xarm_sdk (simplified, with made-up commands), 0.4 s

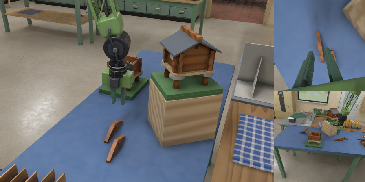R 794 -91 109, 0 0 -100, 95 -32 0, 26. Base. Camera 808 -998 676, 5 87 -49, 100 -5 2
arm.set_servo_cartesian([794.3, -91.0, 108.9, 179.9, -0.1, 71.1])
arm.set_gripper_position(212)
base.move(0.0, 0.0, 0.0)

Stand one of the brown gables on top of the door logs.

arm.set_servo_cartesian([782.4, -112.9, 64.2, 179.8, 0.1, 66.0])
